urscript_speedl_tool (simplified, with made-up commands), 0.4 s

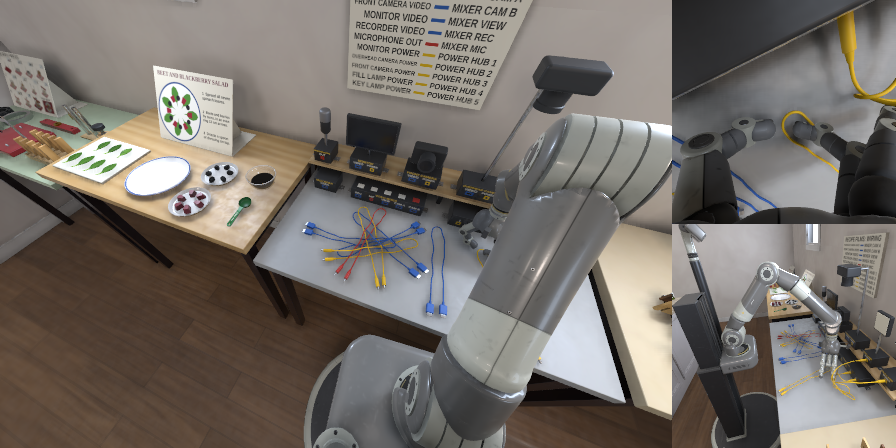R 498 693 428, 9 99 -10, 66 -13 -73, 20, tips 0 -23 157, 30 123 159, 0 21 160, -30 122 159. Base. Head 16 52. Camera 701, 0 79 62, 100 0 0

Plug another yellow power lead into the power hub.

speedl(in_tool([-0.009, 0.024, -0.054, 0.00, 0.00, 0.00]), a=5)
rq_move(221)
set_thumb([0.000, 0.000, 0.000])
set_index([0.000, 0.000, 0.000])
set_middle([0.000, 0.000, 0.000])
set_ring([0.000, 0.003, -0.002])
set_base([0.000, 0.000, 0.000])
set_head([0.00, 0.00])
